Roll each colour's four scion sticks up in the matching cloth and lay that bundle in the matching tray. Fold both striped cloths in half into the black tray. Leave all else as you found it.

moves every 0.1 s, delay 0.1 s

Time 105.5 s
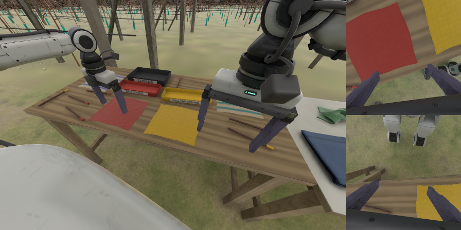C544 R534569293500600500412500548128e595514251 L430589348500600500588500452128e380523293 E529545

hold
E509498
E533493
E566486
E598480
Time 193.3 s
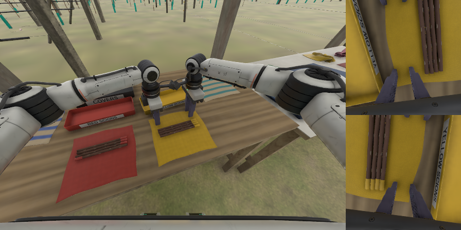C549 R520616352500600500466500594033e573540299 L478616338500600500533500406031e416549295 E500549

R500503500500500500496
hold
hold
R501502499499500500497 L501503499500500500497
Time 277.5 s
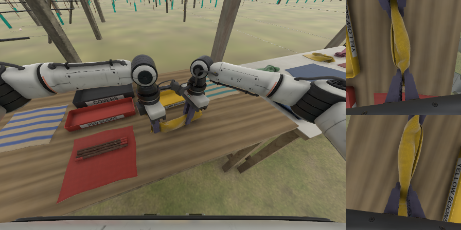C549 R515610335490599496452499588015e584542296 L480603316500600500548500412006e409534294 E500549

R496483521506501500500 L495492521505501503500
R494484527507501501500 L494492528506501503500
R494489529507502501500 L493494530506501503500
R494494528507502501500 L493496529506501503500
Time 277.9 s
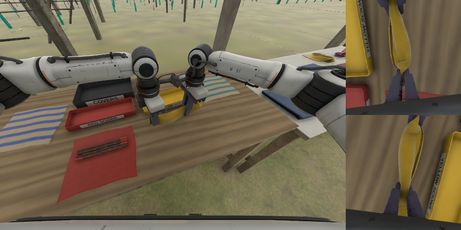C549 R513603345490599505454491588015e580539297 L478600327496600508547509412006e411532294 E500549

R494497528507501502500 L493498529506501503500
R494499527507501502500 L493500529506502503500
R494500527507502502500 L493501529506502503500
R494500526506502502500 L493501528506501503500e506498502
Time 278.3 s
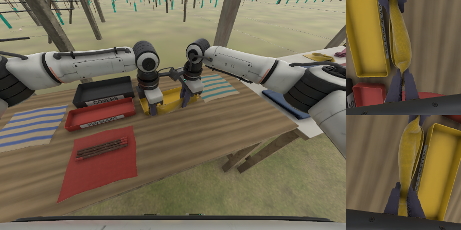C549 R510602357488598515456481588015e575539298 L475599340491598517544519412006e413531295 E500549

R495500525505502502500 L493502527506501502500e504496501
R495500524505502502500 L494502525505502502500
R494503522504501502500 L495504524504502502500
R495505521503501502500 L495506523503501501500
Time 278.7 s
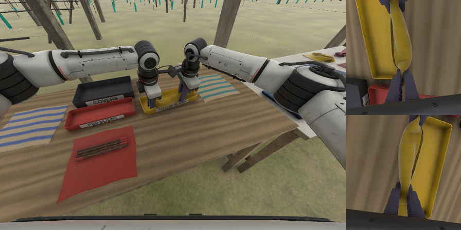C549 R508602368486596522459474587015e569539299 L472600351488596524541527413006e416531296 E500549

R496507520503501501500 L494508521503500501500
R495507518503501501500 L495508518503501501500
R495508515 L497509515
R497508512 L497509512
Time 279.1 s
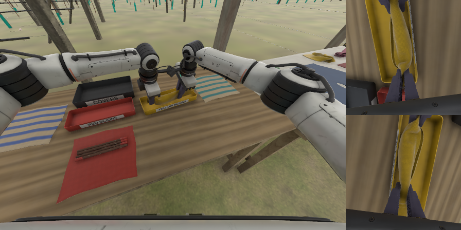C549 R506606376484595526461470587015e562541300 L470603360487595527540530413006e419533297 E500549

R497509510 L497510509501500500500
R498509508501500500500 L498510508
R498509507 L498510507
R498509506 L498510506
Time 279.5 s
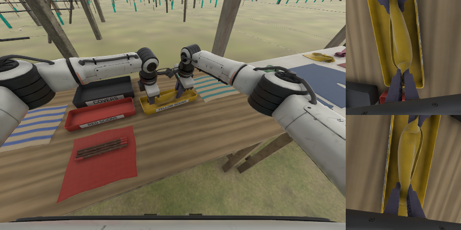C549 R504610381484595526460469587015e556543300 L468608365487595528540530414006e420536297 E500549

R498508505 L498510505
R499507505 L499509505
R499506504 L499507504
R499505503 L499507503
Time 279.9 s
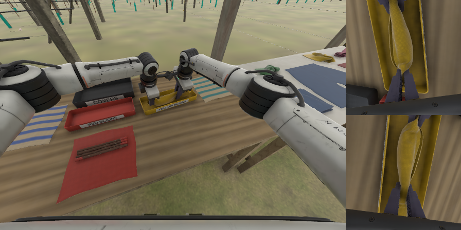C549 R504614383484595526460469587015e551544299 L468612367487595528540531414006e421538298 E500549

R499503502
hold
hold
hold
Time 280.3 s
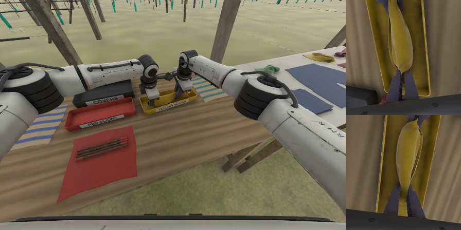C549 R503614383484595527461469587015e549545299 L468614367487595528540531414006e421539298 E500549

hold
R500500501500500500510 L500501500
hold
R500500501 L500502500
R500500501
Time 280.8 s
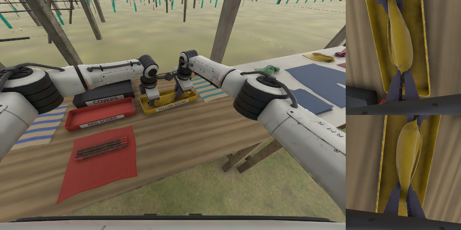C549 R503614383483595526461469587015e548544299 L468614367487595528540531414006e421539298 E500549

R500499501
hold
R500500500500500500509
R500500500 L500501500
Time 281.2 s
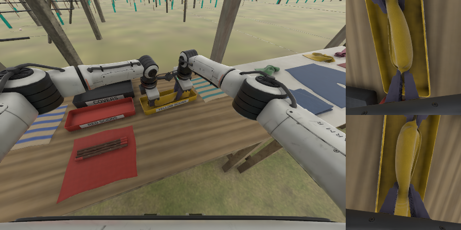C549 R503614384484595527461469586034e548544299 L468614367487595528540531414006e421539298 E500549

R500500500500500500509
R500499500
R500500500500500500508
R500499501
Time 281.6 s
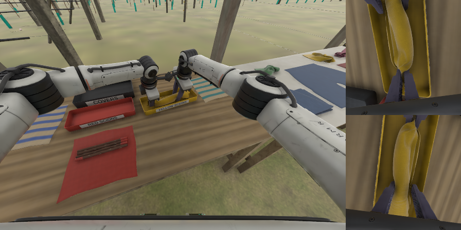C549 R503613384484595527460469586051e548544299 L468614367487595528540531414006e421539298 E500549

R500499501500500500504 L500501501
R500497500
R500495499 L500500500
R501491498
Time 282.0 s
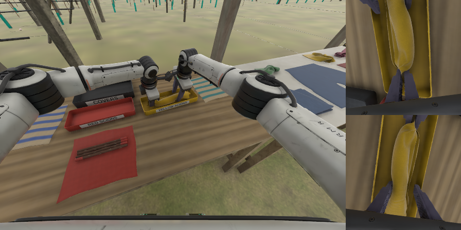C549 R503613384484595526460469587055e549543299 L468615367487595528540531414006e422539298 E500549

R502488497
R503486497
R504486496
R506485496500501499500
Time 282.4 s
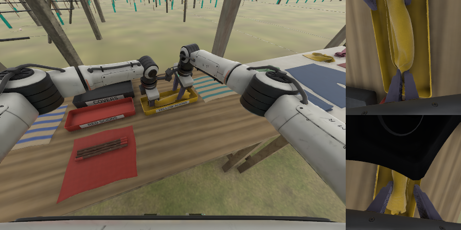C549 R504607382484595527460469586055e554541300 L468614367487595528540531414006e421539298 E500549

R509484497501501498500
R512483497501500498500
R513484498
R509490499500500499500
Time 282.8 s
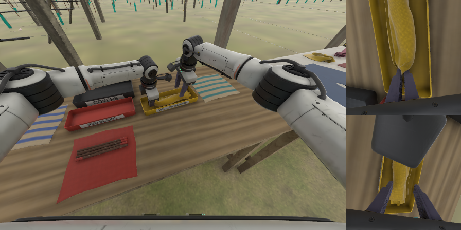C549 R509599381486595528460469586055e561537300 L468614367487595528540531414006e421539298 E500549

R503497499
hold
hold
R493508500499501501500 L500498500500501500500
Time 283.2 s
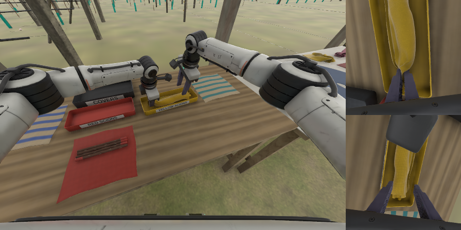C549 R510598381487595528460469586055e562537300 L468614367487595528540531414006e421539298 E500549

R486516500498502502503 L501496499499501500500
R486519501498502502500 L500496499499501500500
R492516502499502501500 L501496499499501500500
R496514503 L501495499
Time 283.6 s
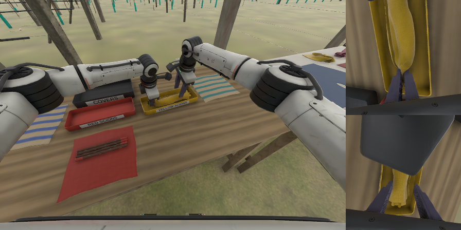C549 R505605381486596526464471588055e555540300 L468613367488596527539529413006e422539298 E500549

R497513503500500500503 L501495499
R498512503 L501496499
R499511503 L500497499
R499510502 L500498500
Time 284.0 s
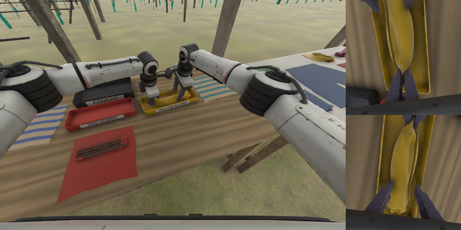C549 R505610382486596526464471588058e550543299 L468611366488596526539529412006e421538298 E500549

R499508502 L500498500
R500504501
R500501500
hold
